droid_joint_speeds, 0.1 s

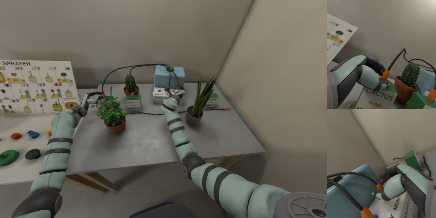R joints 48 -2 11 74 -57 -61 162, 725 -297 107, 98 -11 -18, -11 -99 5, 25, tips 12 21 105, 20 58 106, 6 58 105. L joints 48 14 8 66 94 -40 11, 726 144 107, 34 -92 -20, -92 -29 -26, 22, tips 13 -22 104, 20 -57 105, 6 -57 105. Torso joints 163. Base. Head -16 34. Camera 200 -24 516, 65 -23 -73, -27 -96 7

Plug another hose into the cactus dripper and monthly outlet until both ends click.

[0.00, 0.00, 0.00, 0.00, 0.00, 0.00, 0.00, 0.82, 0.000, 0.020, 0.000, 0.000, -0.020, 0.000, 0.000, -0.020, 0.000, 0.00, 0.00, 0.00, 0.00, 0.00, 0.00, 0.00, 0.73, 0.000, 0.000, 0.000, 0.000, 0.000, 0.000, 0.000, 0.000, 0.000, 0.000, 0.000, 0.000, 0.00, 0.00, 0.00]
